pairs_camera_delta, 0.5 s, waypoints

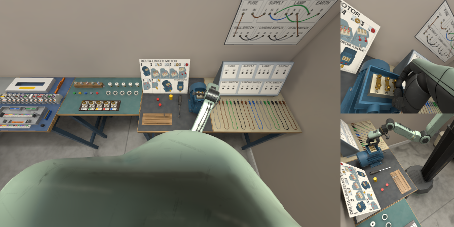R 276 -138 903, 8 31 95, 41 -88 25, 0, tips 20 44 129, 25 68 132, 8 54 76, -14 52 68. Base. Camera 914, 0 -48 -88

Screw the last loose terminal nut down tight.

position x=+1 y=+0 z=+0 rotation rx=+0.1 ry=+6.2 rz=+11.5 thumb thumb_x=+7 thumb_y=+25 thumb_z=-16 index index_x=+5 index_y=-25 index_z=-18 middle middle_x=+0 middle_y=+0 middle_z=+0 ring ring_x=+0 ring_y=+0 ring_z=+0 | base forward=+0 left=+0 turn_left=+0.0
